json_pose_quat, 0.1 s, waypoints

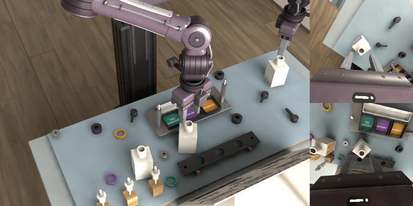R 534 -113 1023, -1 0 -100, -26 96 0, 46. L 421 322 1024, 0 -1 -100, 56 -83 0, 46. Base. Camera 1178 -545 1933, -60 30 -74, 45 89 -1
{"right": {"position": [0.534, -0.113, 1.023], "rotation": [0.003, 0.134, -0.991, -0.001], "gripper": 0.046}, "left": {"position": [0.421, 0.322, 1.024], "rotation": [0.002, 0.956, 0.295, -0.001], "gripper": 0.046}, "base": [0.000, 0.000, 0.000]}

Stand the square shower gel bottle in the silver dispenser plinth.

{"right": {"position": [0.534, -0.113, 1.017], "rotation": [0.000, 0.140, -0.990, 0.000]}, "left": {"position": [0.421, 0.321, 1.024], "rotation": [0.002, 0.954, 0.299, 0.000]}}
